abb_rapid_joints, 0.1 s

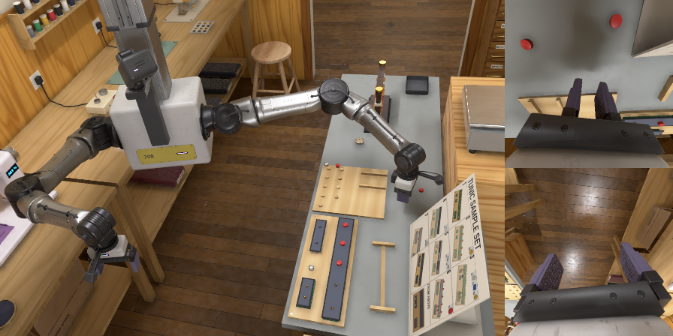R joints 98 21 -87 83 97 -97 62, 576 -71 237, 0 0 -100, 0 -100 0, 94. L joints 44 100 -72 66 109 -69 22, 247 817 66, 0 0 -100, 86 -51 0, 24. Torso joints 236. Base. Camera 1348 426 1243, -74 -8 -66, 1 99 -12
T_ROB_R: MoveAbsJ [98.3,21.4,-87.2,82.7,97.0,-96.7,61.9], vmax, fine, tool0;
T_ROB_R: g_MoveTo 94.0;
T_ROB_L: MoveAbsJ [44.1,100.3,-72.3,65.5,109.5,-68.6,22.1], vmax, fine, tool0;
T_ROB_L: g_MoveTo 24.1;
Set_torso [236.4];
Set_base [0.0,0.0,0.0];

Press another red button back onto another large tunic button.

T_ROB_L: MoveAbsJ [43.7,99.4,-75.4,55.1,114.8,-69.2,18.5], vmax, fine, tool0;
